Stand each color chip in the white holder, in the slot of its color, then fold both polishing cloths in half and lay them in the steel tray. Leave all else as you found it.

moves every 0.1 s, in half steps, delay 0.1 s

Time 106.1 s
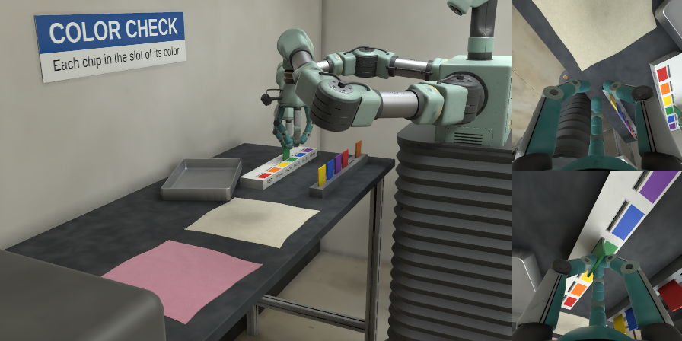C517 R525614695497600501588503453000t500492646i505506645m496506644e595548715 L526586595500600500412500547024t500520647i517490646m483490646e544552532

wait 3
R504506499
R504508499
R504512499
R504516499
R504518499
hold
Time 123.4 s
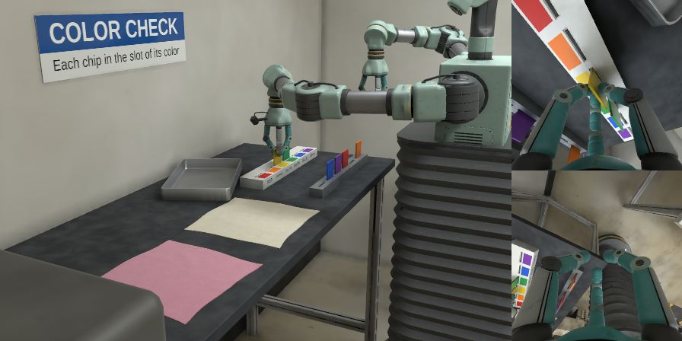C517 R609586750500600500588500453024t500480647i517510647m483510647e679535760 L517616680500600500412500547005t500512647i507494646m493494645e540564613

Lt500504500i505498500m496499500
Lt500505500i505498500m495499501
Lt500502500m496499501
L501492497t500504500i506498501m493497501
L501484497
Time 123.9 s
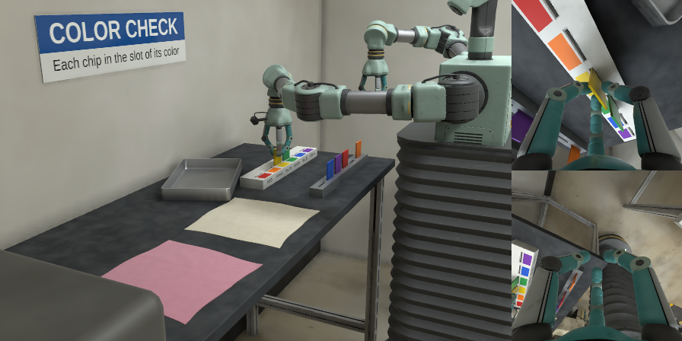C517 R609586750500600500588500453024t500480647i517510647m483510647e679535760 L517616680500600500412500547016t500517646i513492646m487492646e540564613

L503466498t500503500
L503444498i502499500
L521432503
L551434512
L588452520e508488519
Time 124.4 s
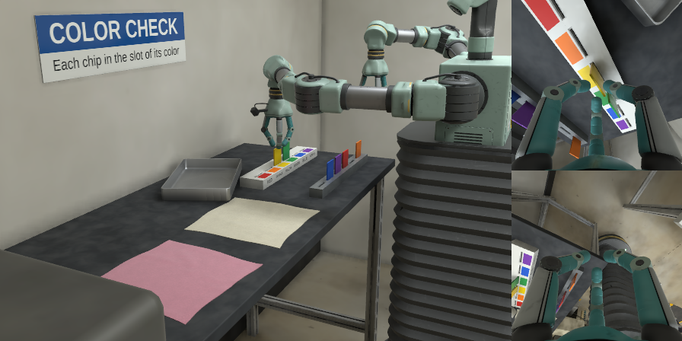C517 R609586750500600500588500453024t500480647i517510647m483510647e679535760 L520606681500600500412500547023t500520646i517490647m483490646e540557613

L613476528e511504527
L625494532e514508529
L629506534e517508537
L632508535
L632508535
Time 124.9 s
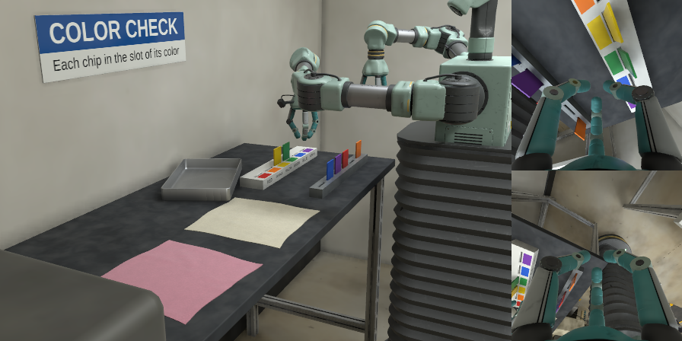C517 R609586750500600500588500453024t500480647i517510647m483510647e679535760 L544604688499600500412499547024t500520646i517490647m483490646e542558618

L632508535
L630508533
L630508533e540510560
L629506534e546504565
L619506531e548504564
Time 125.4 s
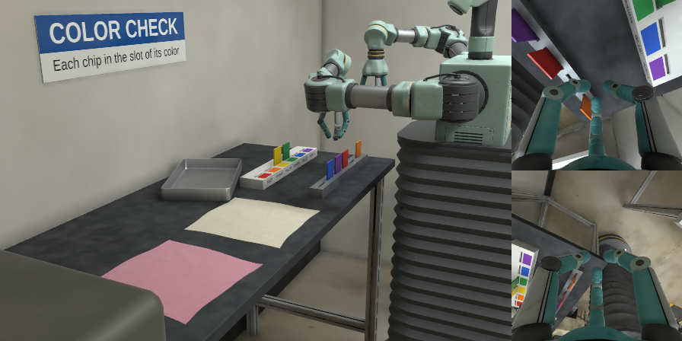C517 R609586750500600500588500453024t500480647i517510647m483510647e678535760 L571606696499600500412499547024t500520646i517490647m483490646e550561630

L605504528e547510555
L584504521
L559500513
L537502504
hold
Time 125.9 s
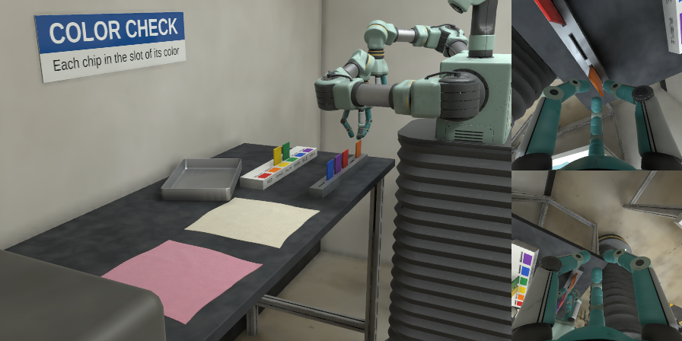C517 R609586750500600500588500453024t500480647i517510647m483510647e678534760 L587608701500600500412500547024t500520646i517490647m483490646e557562639

L507498500
hold
hold
hold
L499506496
L499516496e499506498
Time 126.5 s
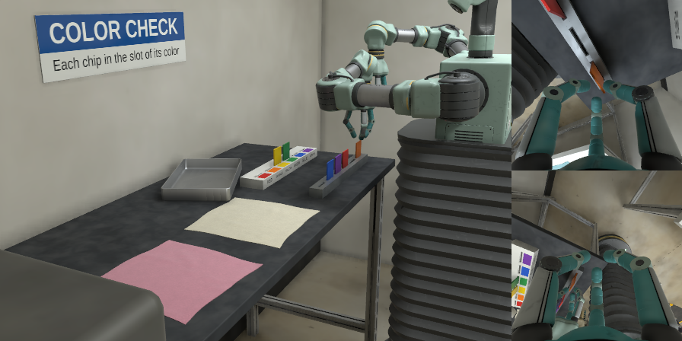C517 R609586750500600500588500453024t500480647i517510647m483510647e678534760 L588608701500600500412500547024t500520646i517490647m483490646e557562639

L498532494e496512493
L498540494
L499542496500502500500
L501534497
L501520497
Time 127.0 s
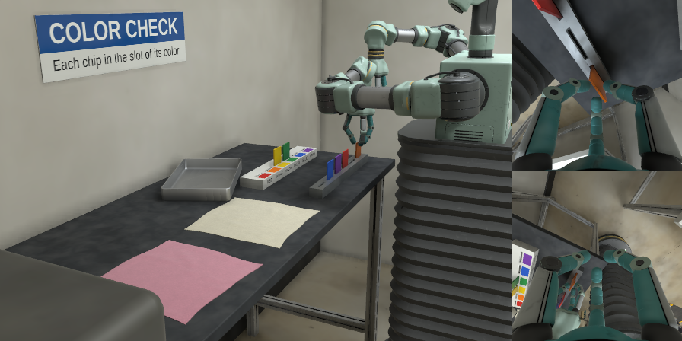C517 R609586750500600500588500453024t500480647i517510647m483510647e678534760 L588615701500600500412500548024t500520646i517490647m483490646e557566638

hold
hold
Lt500496500i497502500m503502500
Li496502500m504502500
Lt500495500i496502500m504503500
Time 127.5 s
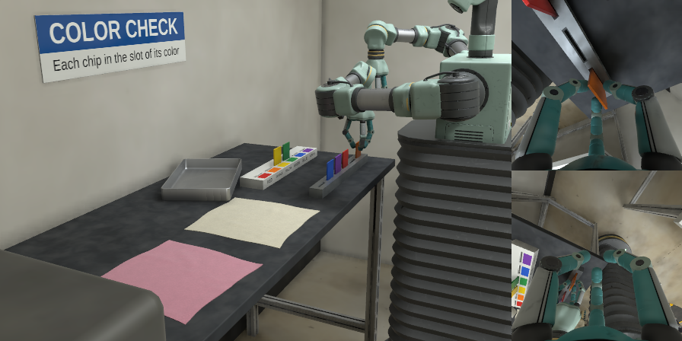C517 R609586750500600500588500453024t500480647i517510647m483510647e678534760 L588617701500600500412500548021t500518646i516491647m484491646e557567638

Lt500496500i496503500m504503500
Lt500496500i496503500m504503500
Lt500496500i496503500m504502500
Lt500496500i495502500m504502500
Lt500501500i495503500m505503500
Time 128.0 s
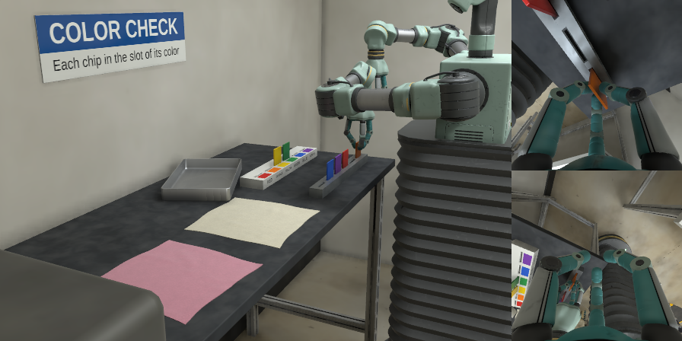C517 R609586750500600500588500453024t500480647i517510647m483510647e678534760 L588617701500600500412500548008t500512647i511494647m490494647e557567638

Lt500501500i495503500m500501500
Lt500499499i496503499m501501499
Lt500485493i485509489m515509489
Lt500474485i472517475m529517476
Lt500467477i465521462m536521464
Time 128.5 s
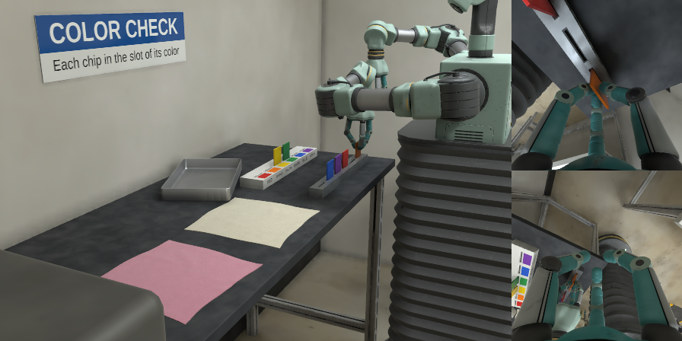C517 R609586750500600500588500453024t500480647i517510647m483510647e678534760 L588617701500600500412500548001t500511646i505496646m493496645e557567638

Lt500469477
L501496497
L501486497
L501472497
L498446497
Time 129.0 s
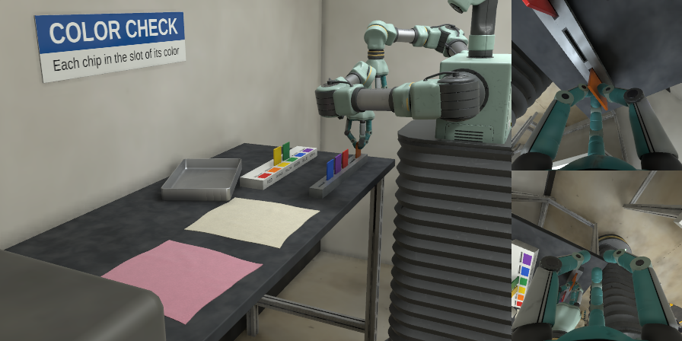C517 R609586750500600500588500453024t500480647i517510647m483510647e678534760 L588616701500600500412500548000t500509645i504496646m495496645e557566638

L492426491
L463420477
L429430458
L397454444t500471478
L381478433
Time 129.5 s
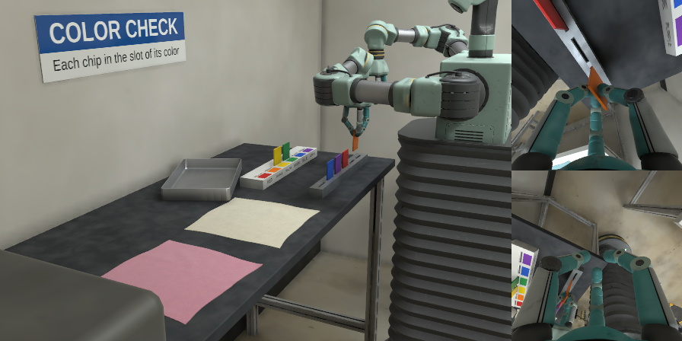C517 R609586750500600500588500453024t500480647i517510647m483510647e678534760 L581603697499600500412499548000t500509645i504496646m495496645e551555632

L374494430
L373498429500498500500e447498410
L374498430e454500413
L373498429e461498420
L373498429e466496420
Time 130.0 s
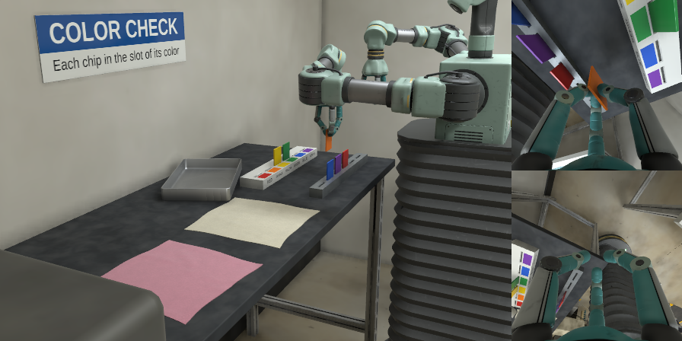C517 R609586750500600500588500453024t500480647i517510647m483510647e679534760 L555602683500600500412500547000t500509645i504496646m495496645e540554613

L373502429
L373500429
L374502430
L380504436
L390508446
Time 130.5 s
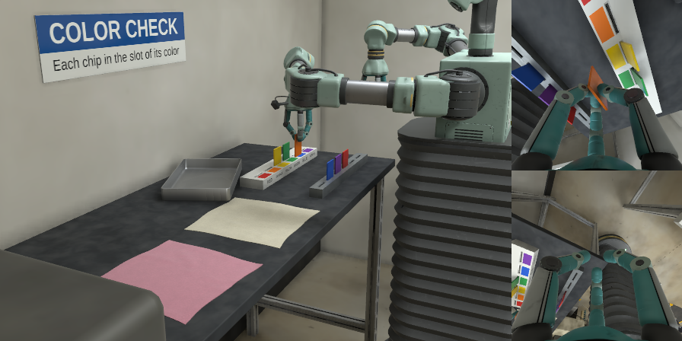C517 R609586750500600500588500453024t500480647i517510647m483510647e679533760 L529602669500600500412500547000t500509645i504496646m495496645e535552598

L406518464
L423526482
L446528498
L465524504
L482514505
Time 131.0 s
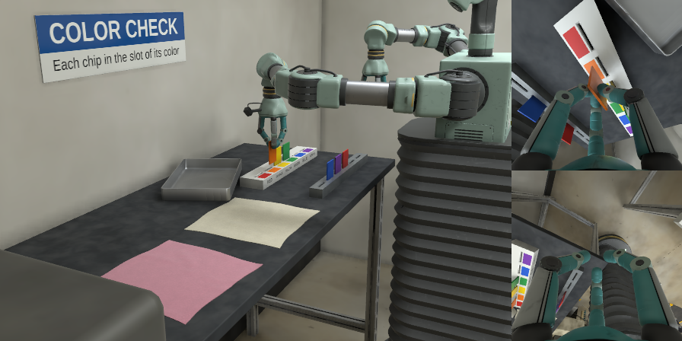C517 R609586750500600500588500453024t500480647i517510647m483510647e679534760 L511607664500600500412500547000t500509645i504496646m495496645e535554598

L493506500
hold
hold
hold
hold
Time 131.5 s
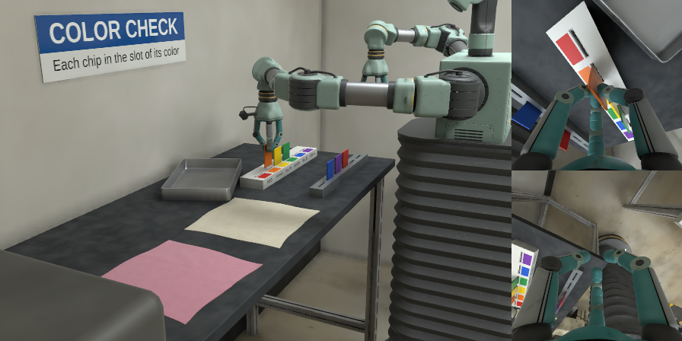C517 R609586750500600500588500453024t500480647i517510647m483510647e679533760 L509609665500600500412500547000t500509645i504496646m495496645e535554599

L502498499
L502500499500502500500
L502504499
L501508497
L502510496
L502512496
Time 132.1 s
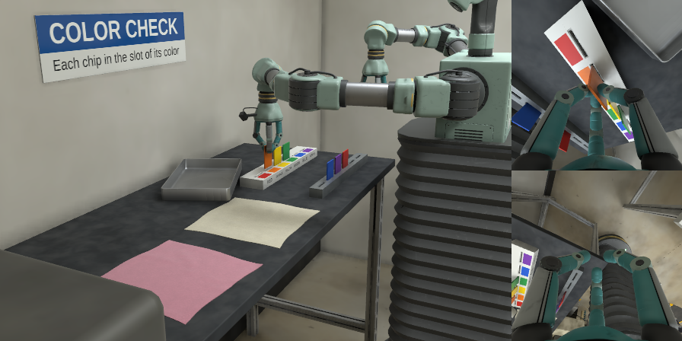C517 R609586750500600500588500453024t500480647i517510647m483510647e679533760 L509610665500600500412500548000t500509645i504496646m495496645e535555599

L502512496
L501512497
L501512497
L501510497
L502510496
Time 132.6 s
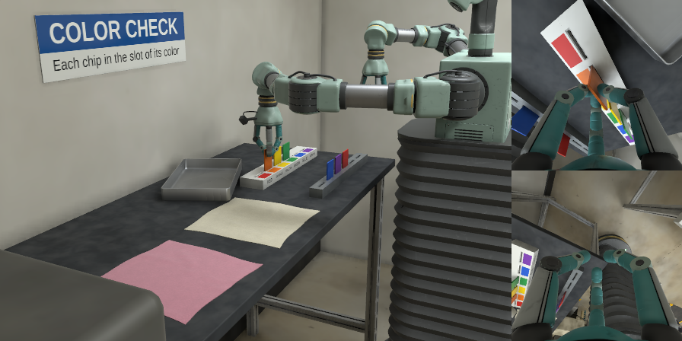C517 R609586750500600500588500453024t500480647i517510647m483510647e679533760 L509613665500600500412500548000t500509645i504496646m495496645e535557599

L502510496
L502512496
L501512497
L501508497
hold
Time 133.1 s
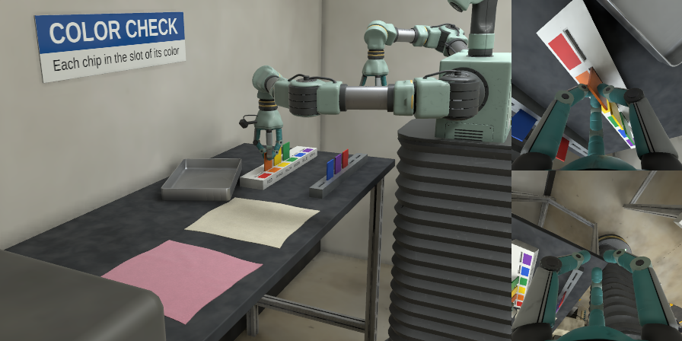C517 R609586750500600500588500453024t500480647i517510647m483510647e679533760 L509616665500600500412500548000t500509645i504496646m495496645e535559599

hold
hold
L502498496t500477485i473517475m527517476
Lt500492496i489507493m510506494
Lt500501500i501500500m499500500
Lt500502500i502499500m498499500
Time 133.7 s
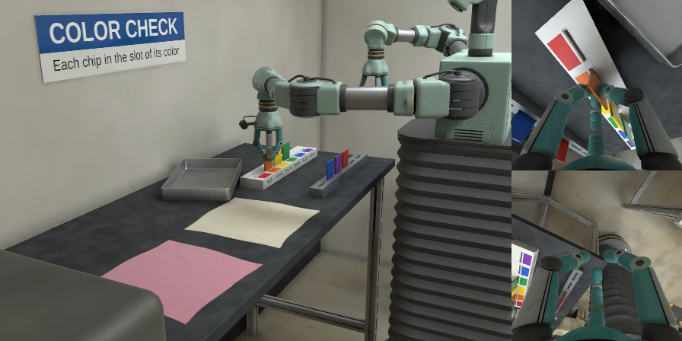C517 R609586750500600500588500453024t500480647i517510647m483510647e679533760 L509616665500600500412500548002t500511646i505495646m494495646e535559599

Lt500502499i502499499m498499499
Lt500503499i503498499m497498499
Lm498499500
hold
Lt500504501i507497501m494497501
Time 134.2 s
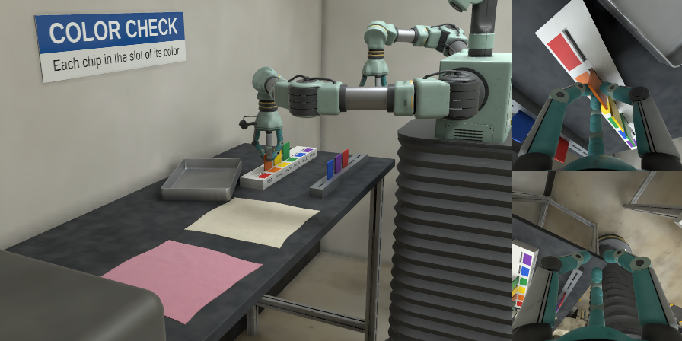C517 R609586750500600500588500453024t500480647i517510647m483510647e679533760 L509616665500600500412500548009t500515645i509493645m491493645e535559599

L502488499t500504501i508497501m493497501
L502476499t500504501
L503452498m496499501
L509436496
L538432499t500501500
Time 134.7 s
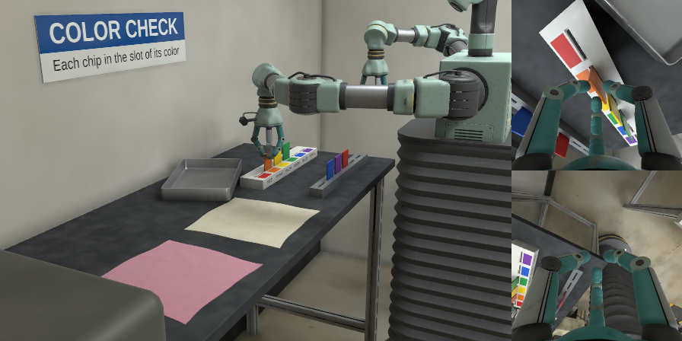C517 R609586750500600500588500453024t500480647i517510647m483510647e679533760 L510610665500600500412500548023t500519647i517490646m483490646e535555599

L573444502e499480498
L605466507
L625488508
L633500508
L635508508
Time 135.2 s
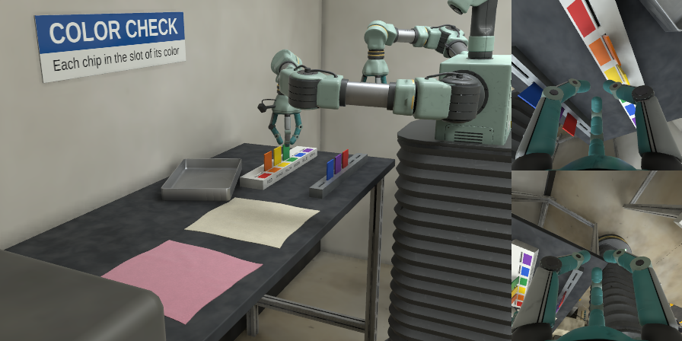C517 R609586750500600500588500453024t500480647i517510647m483510647e679534760 L529604667499600500412499548023t500520646i517490647m483490646e534554597

L635510508
L635510508
L635508508
L633510508499498498500e515534548
L618508508
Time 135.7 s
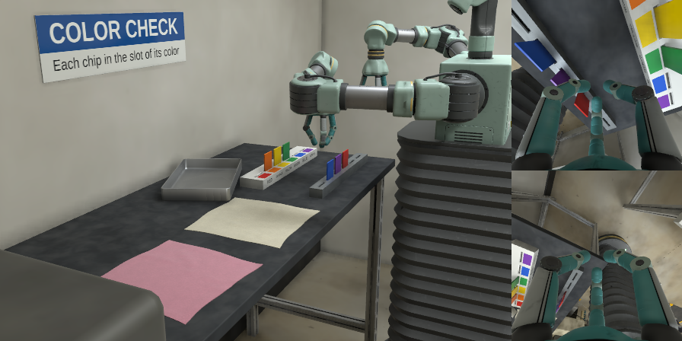C517 R609586750500600500588500453024t500480647i517510647m483510647e679534760 L556606669499600500412499548023t500520646i517490647m483490646e536558603

L600506505
L573506504
L550504500
L526500499
hold
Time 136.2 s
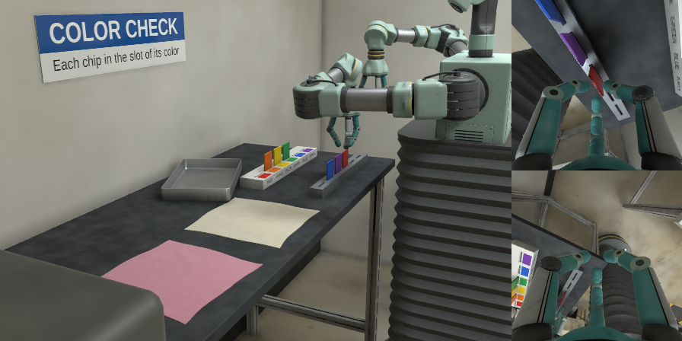C517 R609586750500600500588500453024t500480647i517510647m483510647e678534760 L572608671500600500412500547023t500520646i517490647m483490646e539562610

hold
R501496497
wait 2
L502506496
L501516497
L501532497
L501542497
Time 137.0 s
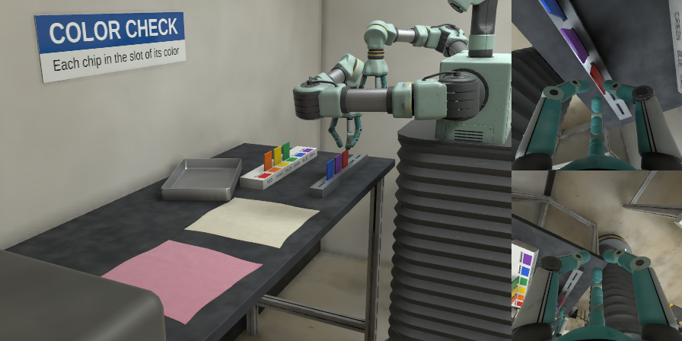C517 R609586750500600500588500453024t500480647i517510647m483510647e678534760 L572609671500600500412500547023t500520646i517490647m483490646e539564610

L501542497
L501534497
L501520497
hold
hold
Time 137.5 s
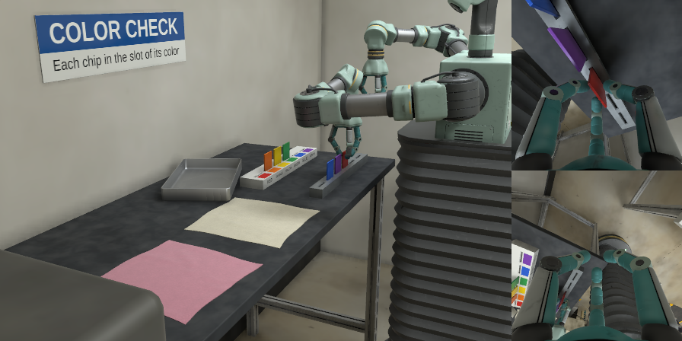C517 R609586750500600500588500453024t500480647i517510647m483510647e678534760 L572617671500600500412500547023t500520646i517490647m483490646e539568610

Lt500496500i497502500m503502500
Lt500495500i496503500m504502500
Lt500495500m504502500
Lt500495500i496503500m504502500
Lt500495500i496503500m504502500
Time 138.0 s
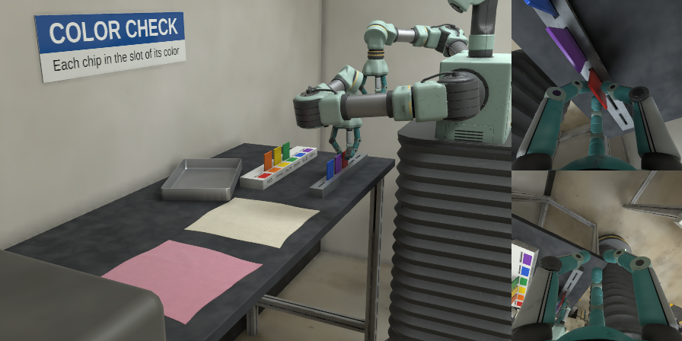C517 R609586750500600500588500453024t500480647i517510647m483510647e678534760 L572617671500600500412500547015t500515647i513492647m487492647e539568610

Lt500495500i496503500m504502500
Lt500495500i495503500m504503500
Lt500501500i499500500m505503500
Lt500501499i500500499m505503499
Lm506504499
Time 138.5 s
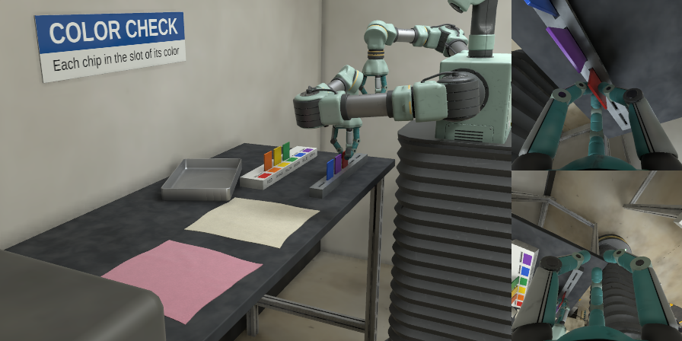C517 R609586750500600500588500453024t500480647i517510647m483510647e678534760 L572617671500600500412500547007t500512647i510494647m491494648e539568610

Lt500485493i484510490m514509490
Lt500473484i470517477m526516477
Lt500466475i463521464m533521463
Lt500468476i466521465m533521464
L501496497t500469477m534521464
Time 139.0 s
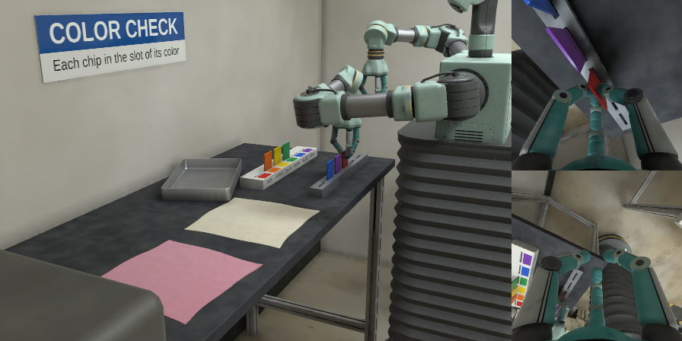C517 R609586750500600500588500453024t500480647i517510647m483510647e678534760 L572617671500600500412500547000t500509646i505495645m495496646e539568610

L501486497i467521466
L501474497t500470478
L498448497m533521464
L491428494
L462420482
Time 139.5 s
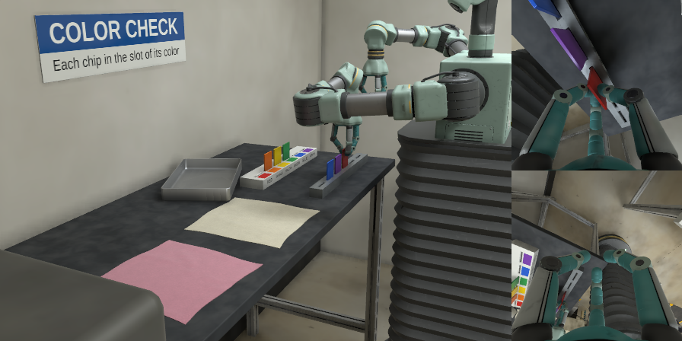C517 R609586750500600500588500453024t500480647i517510647m483510647e678534760 L571612671500600500412500547000t500509646i505495645m495496646e539564610

L427430470
L395454457
L376476451
L367492449e480488420
L365498449
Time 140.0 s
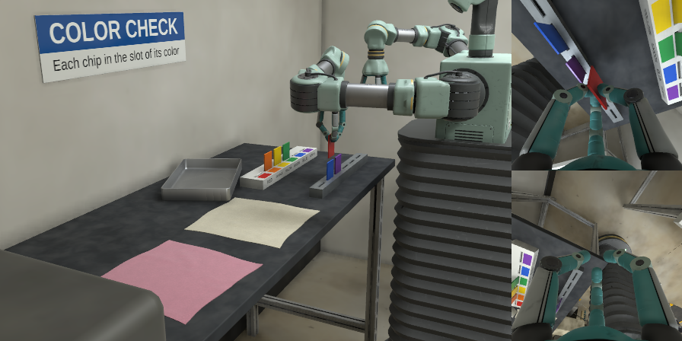C517 R609586750500600500588500453024t500480647i517510647m483510647e678534760 L554602664500600500412500547000t500509646i505495644m495496646e534555596

L365502449
L366500447
L366500447
L366500447
L375504454
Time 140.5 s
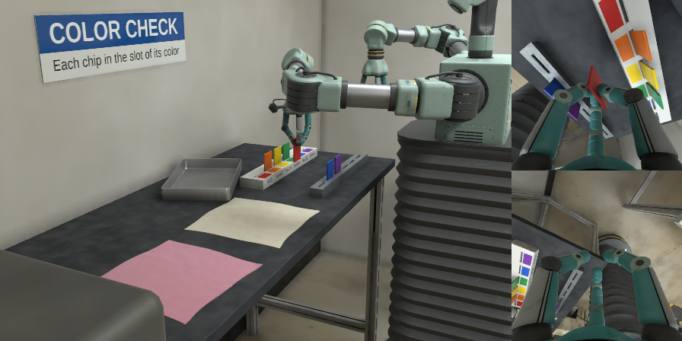C517 R609586750500600500588500453024t500480647i517510647m483510647e679534760 L526602654500600500412500547000t500509646i505495644m495496646e532553584

L385508461
L405518477
L422526492
L446528502
L466526506
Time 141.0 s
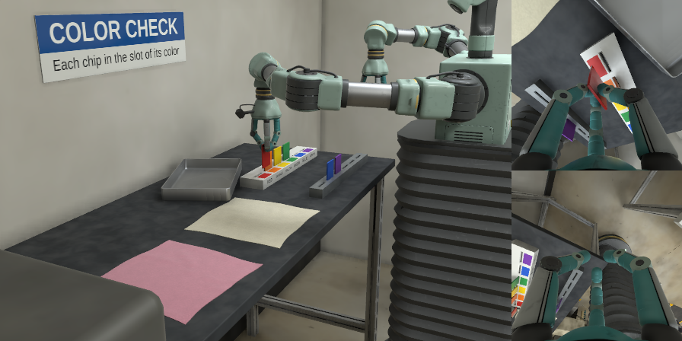C517 R609586750500600500588500453024t500480647i517510647m483510647e679534760 L505606649501600500412501547000t500509646i505495644m495496646e533553585

L483514504
L494506502
hold
hold
hold
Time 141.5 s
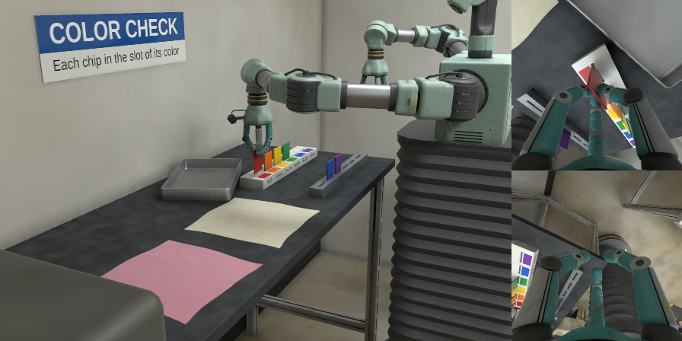C517 R609586750500600500588500453024t500480647i517510647m483510647e679534760 L501608650500600500412500547000t500509646i505495644m495496646e533554586

L502500499
L502502499
L503506501
L502508499
L502510499
L501510497
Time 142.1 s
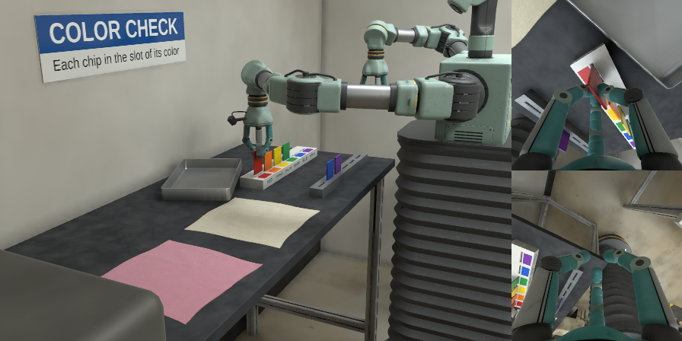C517 R609586750500600500588500453024t500480647i517510647m483510647e679534760 L501610650500600500412500547000t500509646i505495644m495496646e533555587

L501512497
L501512497
L502512496
L502510496
L502510496
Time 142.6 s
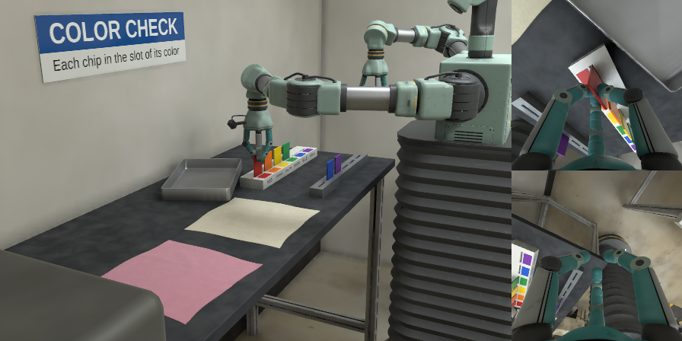C517 R609586750500600500588500453024t500480647i517510647m483510647e679534760 L501613650500600500412500547000t500509646i505495644m495496646e533557587

L501512497
L501512497
L501512497
L503508498
hold
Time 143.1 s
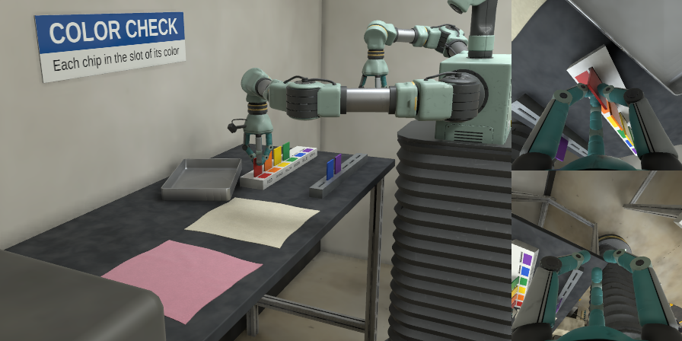C517 R609586750500600500588500453024t500480647i517510647m483510647e679534760 L501616650500600500412500547000t500509646i505495644m495496646e533558587

hold
L501498497
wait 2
Lt500476485i473517477m527517475
Lt500491496i490506494m510507493
Lt500501500i501500500m499500500
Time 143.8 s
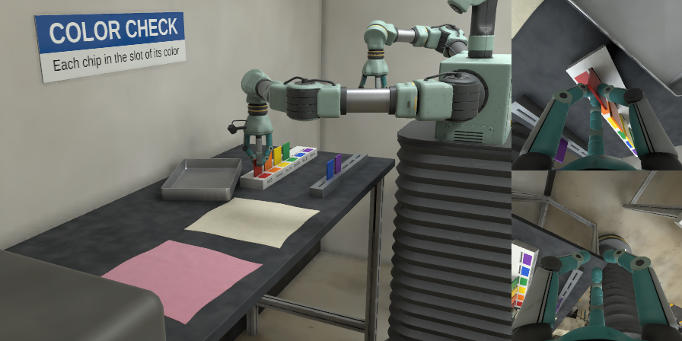C517 R609586750500600500588500453024t500480647i517510647m483510647e679534760 L501616650500600500412500547000t500510646i505495645m495495646e533559587

Lt500502500i502499500m498499500
Lt500503499i502499499m498499499
Lt500503499i503499499m497498499
Li502499500m498499500
Lm497499500
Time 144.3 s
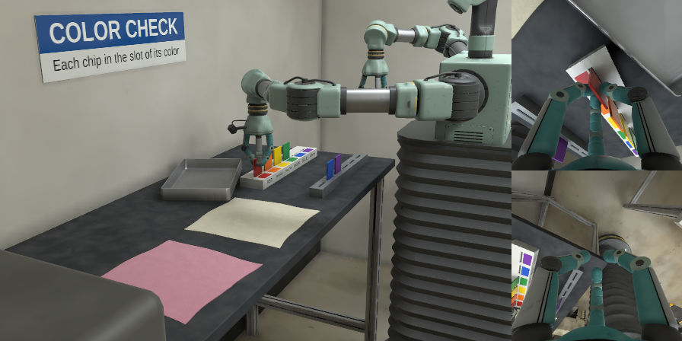C517 R609586750500600500588500453024t500480647i517510647m483510647e679534760 L501616650500600500412500547008t500514646i509493644m491493646e533559587

R501496494 L502496496t500504501i506497502m493497501
R497498488 L502488496t500505501i507497502m492497501
R492498477 L502476496
R481502457 L502454496i504499500
R472502437 L503432491i502499500
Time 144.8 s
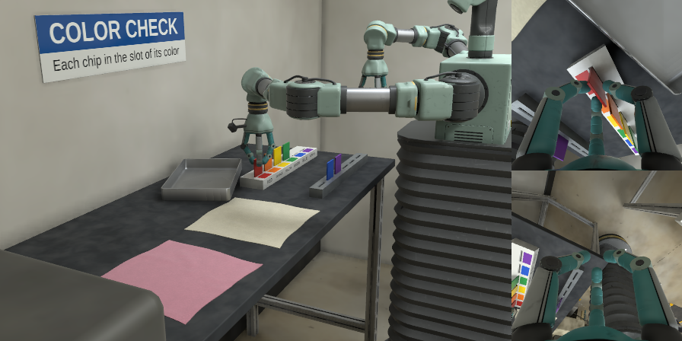C517 R608586748500600500588500453024t500480647i517510647m483510647e677534760 L501613650500600500412500547022t500519647i516490646m484490647e533557587

R460506411 L514420467
R451506394 L527418439e497462442
R444508381 L541432407i501500500
R443508375 L550446387
R443510375 L553458378
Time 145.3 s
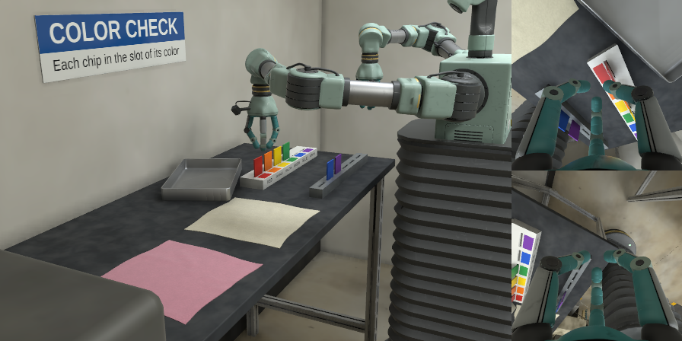C517 R598588727501600500588500453024t500480647i517510647m483510647e661531758 L507599638499600500412499547023t500520647i517490646m483490647e532549573

R443510375 L555462377
R444508376 L555462377
R444508376 L556462378
R444510376e380492443 L556462378
R444510376e380498436 L554464382
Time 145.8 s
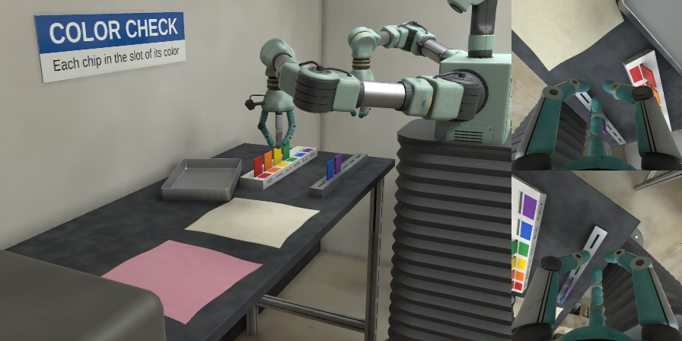C517 R586591702501600500588499453024t500480647i517510647m483510647e637530750 L517591613499600500412499547023t500520647i517490646m483490647e538546547

R442510377e385496428 L550466395
R442510377e386506422 L544470411
R442510377 L533478435
R443510379 L522484457
R443510379 L513490477
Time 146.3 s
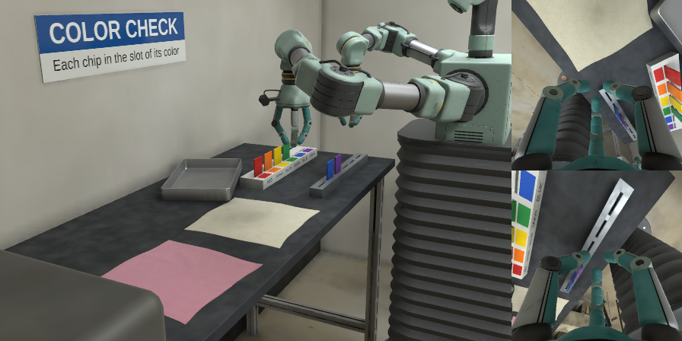C517 R574593676501600500588499453024t500480647i517510647m483510647e613530734 L525586596500600500412499547023t500520647i517490646m483490647e545545530

R443510379
R445508378
R445510378
R447518381
R450530389
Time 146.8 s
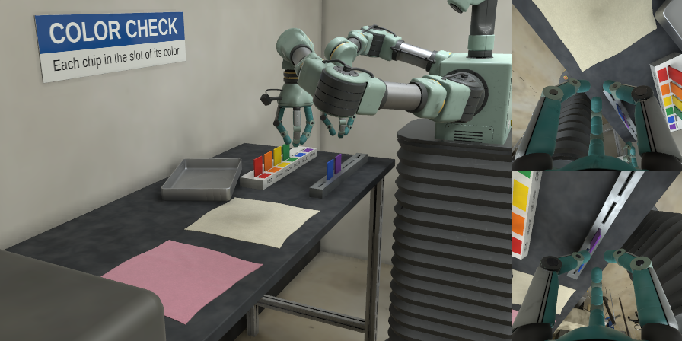C517 R561596651501600500588499453024t500480647i517510647m483510647e597531712 L526586594500600500412500547023t500520647i517490646m483490647e546545529

R462548415
R475560445
R489556473
R498544489
R502524499
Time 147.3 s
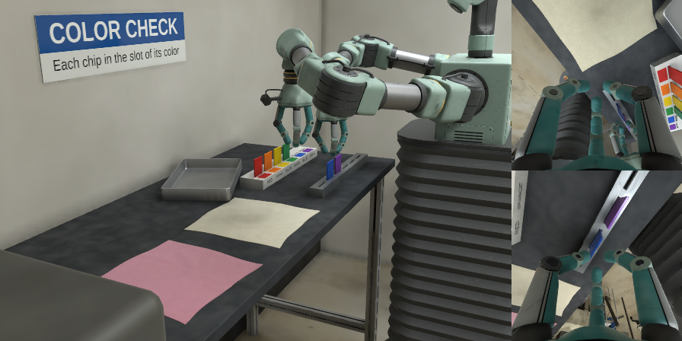C517 R556606639501600500588499453024t500480647i517510647m483510647e590539700 L526586594500600500412500547023t500520647i517490646m483490647e546544530

hold
R503500501 L503498501
hold
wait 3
R503498505 L505496504
hold
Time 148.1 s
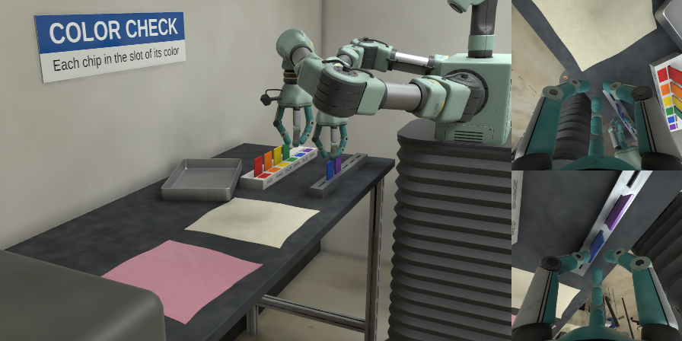C517 R556608639500600500588499453024t500480647i517510647m483510647e589540701 L526586595500600500412500547023t500520647i517490646m483490647e546545530

hold
hold
hold
R504506502
R505514504
R504530507
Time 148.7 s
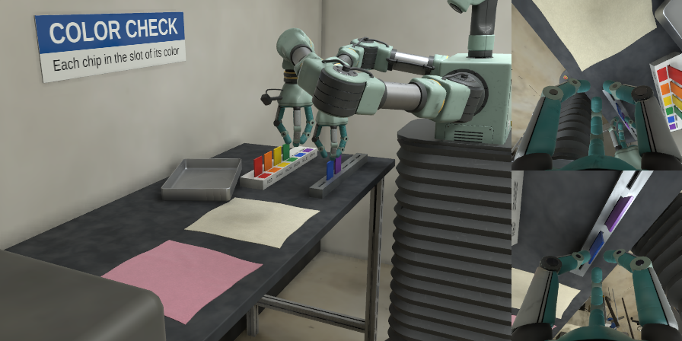C517 R556608640500600500588499453024t500480647i517510647m483510647e589541701 L526586595500600500412500547023t500520647i517490646m483490647e546544530

R504540509500498500500
R504542507
R505534504
hold
hold
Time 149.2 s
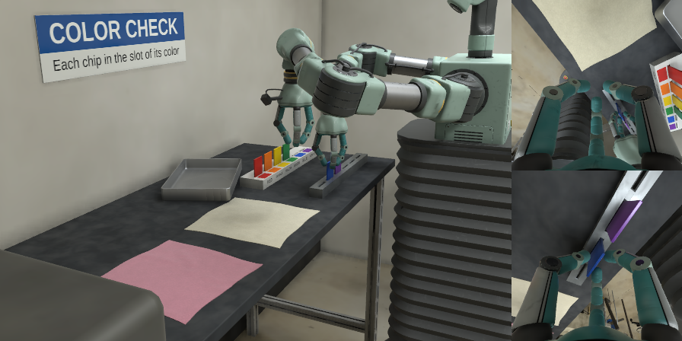C517 R556616641501600500589499453024t500480647i517510647m483510647e589546702 L526586595500600500412500547023t500520647i517490646m483490647e546544530

R503500501
Rt500504500i496498500m504497500
Rt500505500i496497500m505497500
Rt500505500i496497500m505497500
Rt500505500i495497500m505497500
